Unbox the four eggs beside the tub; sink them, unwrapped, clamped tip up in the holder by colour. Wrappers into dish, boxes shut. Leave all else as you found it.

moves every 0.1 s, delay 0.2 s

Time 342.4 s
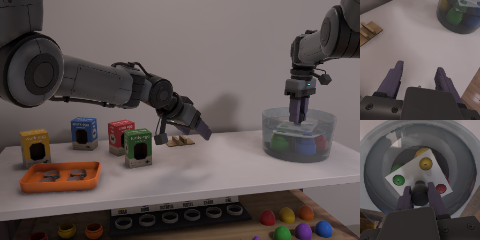C515 R595571507500600501579500561030e583503418 L514571472551564558575500434061e447514363

R500502500500500500500
hold
hold
hold
hold
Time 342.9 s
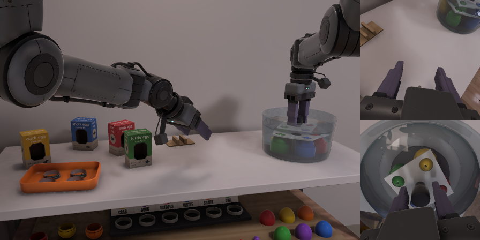C515 R595574507500600500579500561046e583503418 L514571472551564558575500434061e447514363

hold
R500490500
R500479500
R500471500
R500466500501500501500
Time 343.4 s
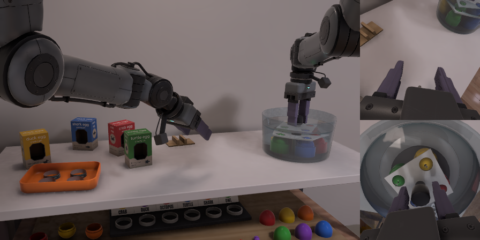C515 R595574507500600500579500561046e584503418 L514571472551564558575500434061e447514363

R499459503508500502500
R499455505515500504500
R499462503517500504500
R500473502514500503500
R500486502508500501500
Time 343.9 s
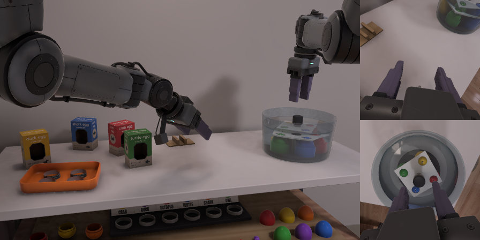C515 R594552508497599512579495561046e582507412 L514571472551564558575500434061e447514363

hold
hold
R500500500
hold
hold
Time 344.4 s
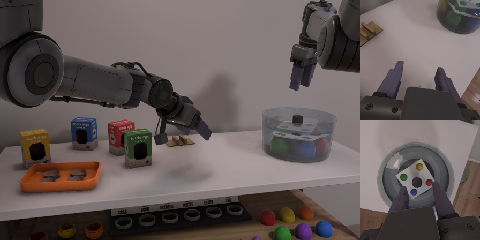C515 R594544509494597525580489560046e578509408 L514571472551564558575500434061e447514363

hold
hold
hold
hold
hold
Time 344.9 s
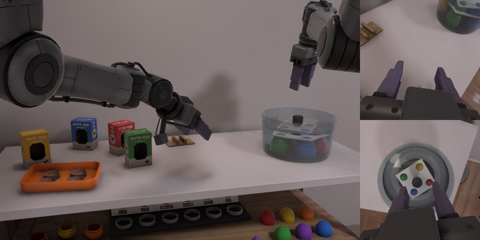C515 R594544509495597525580489560046e579509408 L514571472551564558575500434061e447514363

hold
hold
hold
hold
hold
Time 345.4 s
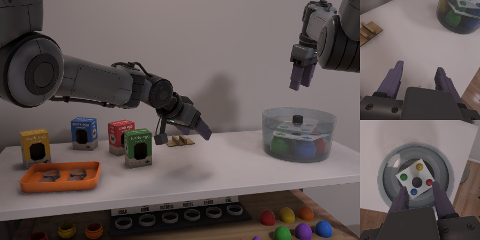C515 R594544509495597525580489560046e579509408 L514571472551564558575500434061e447514363

hold
hold
hold
hold
hold
